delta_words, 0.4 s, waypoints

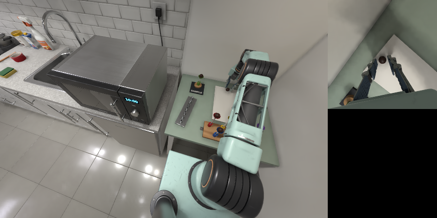R 511 673 626, 11 99 8, 61 0 -79, 38. Camera 722, 0 85 53, 100 0 0

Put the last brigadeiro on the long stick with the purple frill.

R down 13 away 1
